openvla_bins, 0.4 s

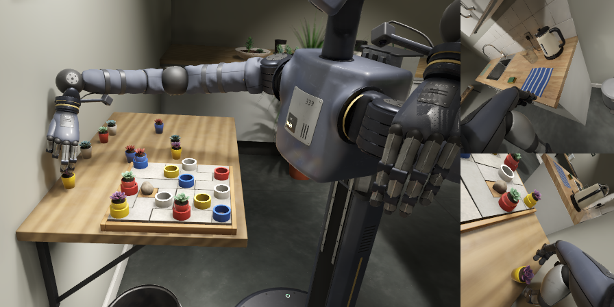R -453 24 980, -32 86 40, 36 50 -79, 54, tips 15 12 124, 24 82 125, 6 81 125, -10 40 66, -21 39 60. L 218 37 464, -6 90 43, 63 -30 72, 96, tips 15 12 123, 21 -106 124, 4 -106 125, -13 -107 122, -28 -104 102. Camera 1410, 6 -90 -43

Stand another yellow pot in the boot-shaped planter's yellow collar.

127 146 137 128 128 128 116 128 132 129 127 124 129 128 124 128 128 128 128 128 128 128 128 128 128 128 128 128 255 128 128 128 128 128 128 128 128 128 128 128 128 128 128 128
